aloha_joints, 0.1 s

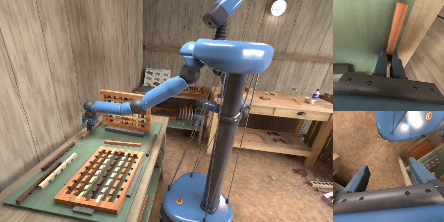R joints -9 -42 138 0 -96 8, 185 -200 800, 0 0 -100, 0 100 0, 94. L joints 31 47 43 15 -76 -95, 677 513 862, 34 -9 -93, 83 49 26, 13. Torso joints 659. Base. Camera -377 1008 1472, 56 -74 -38, -78 -62 6
[0.549, 0.824, 0.759, 0.268, -1.333, -1.651, 0.14, -0.150, -0.730, 2.401, 0.000, -1.669, 0.147, 1.00, 0.659, 0.000, 0.000, 0.000]

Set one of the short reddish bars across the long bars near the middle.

[0.550, 0.815, 0.801, 0.267, -1.364, -1.642, 0.00, -0.149, -0.730, 2.401, 0.000, -1.669, 0.146, 1.00, 0.660, 0.000, 0.000, 0.000]
